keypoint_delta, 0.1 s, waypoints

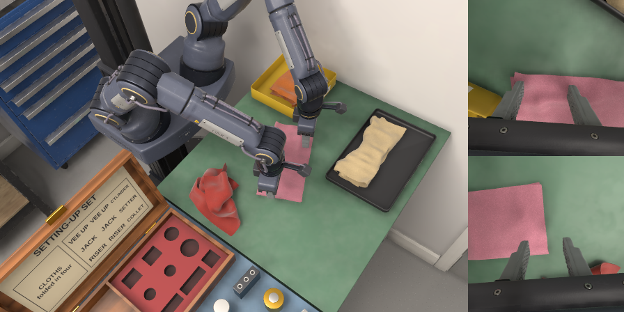R 2 1014 567, 2 100 7, -26 7 -96, 44. L 117 1063 768, 1 100 2, -27 2 -96, 58. Camera 1091, -9 83 55, 99 10 0

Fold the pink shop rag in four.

R501500500500500500499500500 L503488503500500500500500500
